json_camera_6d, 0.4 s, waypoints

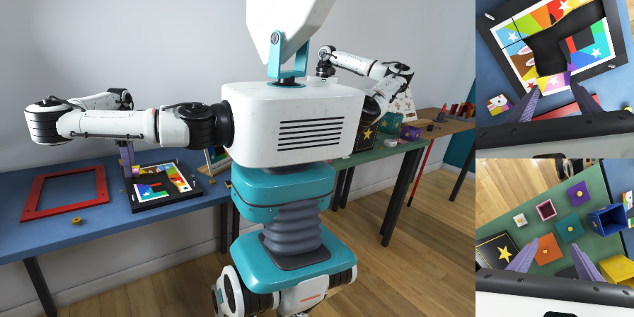R 370 -210 1192, -3 91 41, -99 -7 8, 74. L -396 37 945, -2 91 41, 22 41 -88, 73. Base. Camera 1323, 3 -91 -42
{"right": {"position": [0.370, -0.210, 1.192], "rotation": [-0.103, 0.409, -0.907, -0.994, -0.069, 0.081], "gripper": 0.074}, "left": {"position": [-0.396, 0.037, 0.945], "rotation": [0.974, -0.071, 0.215, 0.225, 0.408, -0.885], "gripper": 0.073}, "base": [0.000, 0.000, 0.000]}

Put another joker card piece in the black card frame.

{"right": {"position": [0.370, -0.211, 1.192], "rotation": [-0.103, 0.409, -0.907, -0.994, -0.070, 0.081], "gripper": 0.074}, "left": {"position": [-0.383, 0.059, 0.957], "rotation": [0.945, -0.113, 0.306, 0.325, 0.398, -0.858], "gripper": 0.068}, "base": [0.000, 0.000, 0.000]}
